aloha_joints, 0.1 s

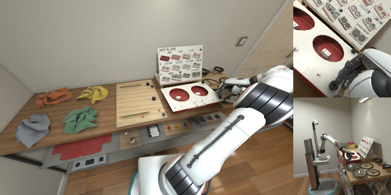R joints 59 34 69 14 85 -113, 509 -489 92, 0 1 -100, 95 30 0, 26, tips 22 43 177, 34 92 179, 9 90 178, -14 57 94, -30 56 84. Torso joints 432. Base. Head -5 45. Camera 22 146 622, 70 -6 -71, -9 -100 0
[1.034, 0.600, 1.209, 0.243, 1.481, -1.964, 0.19, 0.022, 0.043, 0.177, 0.034, 0.092, 0.179, 0.009, 0.090, 0.178, -0.014, 0.057, 0.094, -0.030, 0.056, 0.084, 0.432, 0.000, 0.000, 0.000, -0.087, 0.787]

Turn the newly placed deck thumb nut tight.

[1.008, 0.542, 1.300, 0.270, 1.423, -1.944, 0.18, 0.022, 0.043, 0.177, 0.033, 0.089, 0.178, 0.009, 0.089, 0.178, -0.014, 0.057, 0.093, -0.030, 0.056, 0.084, 0.432, 0.000, 0.000, -0.001, -0.087, 0.784]
